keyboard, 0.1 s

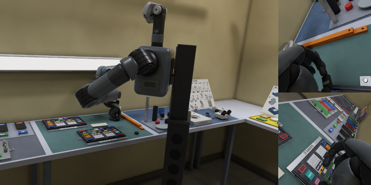R -308 417 1594, 0 100 0, -76 0 -65, 16, tips 17 24 107, 26 69 109, 6 44 74, -13 40 67. L -127 521 1498, -1 100 -2, -41 -2 -91, 12, tips 17 -26 108, 25 -64 109, 6 -45 63, -14 -43 56. Base. Camera 588, 2 21 98, 100 -8 0

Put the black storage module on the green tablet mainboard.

L> a7 s5 q4 x12
